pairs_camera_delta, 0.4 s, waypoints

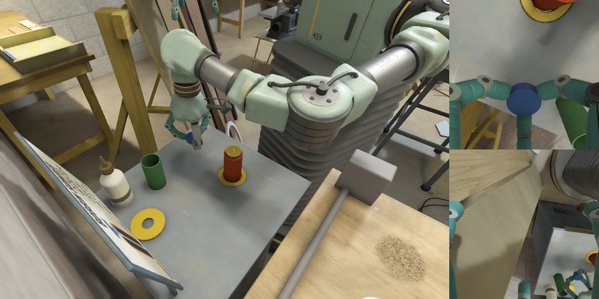R -109 -456 763, -1 71 70, 48 62 -62, 142, tips 0 -82 147, 71 41 147, -71 41 147. L -87 -26 641, -2 71 70, 37 66 -66, 31, tips 0 23 132, 21 -12 132, -20 -12 132. Base. Camera 523, 1 -71 -71

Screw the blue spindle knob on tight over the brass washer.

R: position x=-1 y=+0 z=+1 rotation rx=+0.0 ry=-0.1 rz=+0.1 | L: position x=+95 y=-1 z=-62 rotation rx=+0.3 ry=-14.1 rz=-14.6 grip=-15 thumb thumb_x=+0 thumb_y=-15 thumb_z=-9 index index_x=-20 index_y=+12 index_z=-14 middle middle_x=+19 middle_y=+11 middle_z=-14 | base forward=+0 left=+0 turn_left=+0.0
